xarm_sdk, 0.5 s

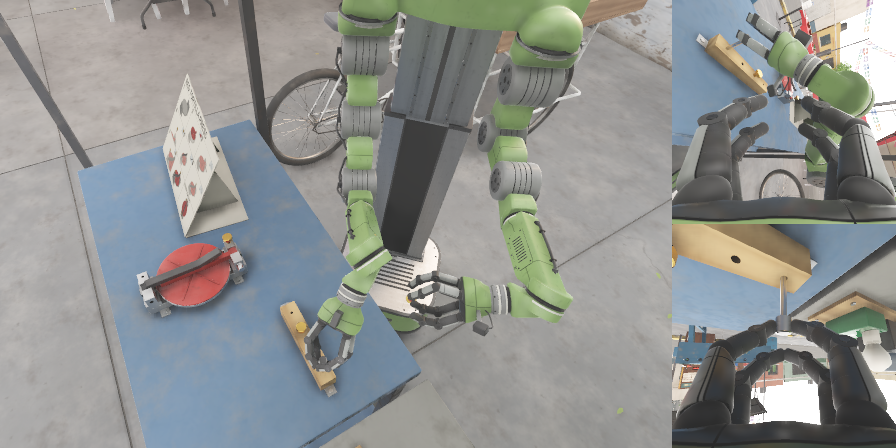R 730 -106 919, 71 -19 -68, 25 97 0, 11, tips 18 -13 145, 18 14 145, -18 5 142, -18 -5 142. L 576 59 1011, 15 -95 -27, -30 -31 90, 36, tips 18 26 147, 18 -26 147, -18 -26 147, -18 26 147. Base. Camera 1004 -30 1768, -60 -14 -79, -27 96 4
right.set_servo_cartesian([729.9, -106.0, 919.1, -179.8, 47.4, 165.5])
right.set_gripper_position(73)
right.move_thumb(18.4, -13.3, 145.4)
right.move_index(18.4, 13.5, 145.4)
right.move_middle(-18.4, 4.8, 142.3)
right.move_ring(-18.4, -4.8, 142.3)
left.set_servo_cartesian([575.6, 58.6, 1011.2, 106.9, -19.5, 3.5])
left.set_gripper_position(244)
left.move_thumb(18.0, 26.2, 147.0)
left.move_index(18.4, -26.1, 146.8)
left.move_middle(-18.4, -26.2, 146.8)
left.move_ring(-18.4, 26.2, 147.0)
base.move(0.0, 0.0, 0.0)

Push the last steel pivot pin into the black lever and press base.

right.set_servo_cartesian([729.1, -105.9, 963.3, -180.5, 47.1, 165.0])
right.set_gripper_position(0)
right.move_thumb(18.4, 13.9, 129.9)
right.move_index(18.4, -23.8, 122.3)
right.move_middle(-18.4, -23.0, 123.2)
right.move_ring(-18.4, 22.7, 124.5)
left.set_gripper_position(243)
left.move_thumb(18.1, 26.1, 147.1)
left.move_index(18.4, -25.8, 147.1)
left.move_middle(-18.4, -26.9, 146.9)
left.move_ring(-18.4, 27.0, 147.1)
base.move(0.0, 0.1, 0.0)
